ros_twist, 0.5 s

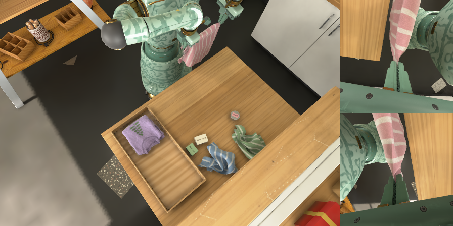R 358 -111 241, -16 5 -99, 99 0 -16, 3. L 362 117 249, -16 -5 -99, -99 0 17, 2. Base. Camera 815 -543 1011, -28 20 -94, 61 79 -1

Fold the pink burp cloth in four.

right_twist: {linear: {x: -0.016, y: 0.001, z: -0.175}, angular: {x: 0.00, y: -0.03, z: 0.00}}
right_gripper: {position: 0.000}
left_twist: {linear: {x: -0.019, y: 0.001, z: -0.176}, angular: {x: 0.00, y: -0.04, z: 0.00}}
left_gripper: {position: 0.000}
cmd_vel: {linear: {x: 0.000, y: 0.000}, angular: {z: 0.000}}
